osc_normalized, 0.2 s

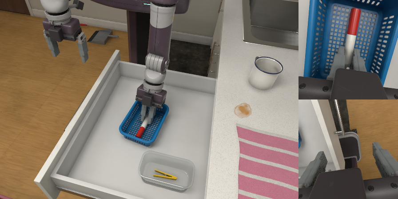R 460 -113 231, 0 0 -100, 0 -100 0, 94. L 488 160 22, 33 -4 -94, -14 -99 0, 17. Camera 990 287 690, -66 -16 -74, -26 97 2

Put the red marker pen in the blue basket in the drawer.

[0.000, 0.000, 0.000, 0.000, 0.000, 0.000, -1.00, 0.000, -0.001, -0.006, 0.003, -0.012, 0.000, 0.24]
